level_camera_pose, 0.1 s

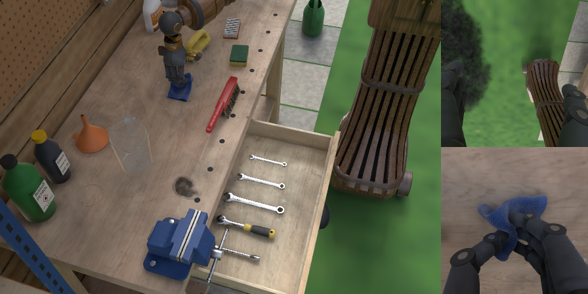R -200 1123 1216, 1 100 0, -23 0 -97, 7, tips 0 -16 145, 23 2 146, 0 8 148, -23 2 146. L 860 896 852, 0 100 0, -95 0 32, 126, tips 0 76 145, 23 -74 147, 0 -74 147, -23 -74 147. Camera 1350, -4 78 62, 100 5 0
R450781554501600500477500403007t500500500i500500500m500500500r500500500 L715724463500600500405500532126t500500500i500500500m500500500r500500500

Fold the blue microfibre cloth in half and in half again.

R451778556501600501487501401000t500510496i500498499m500492497r500498499
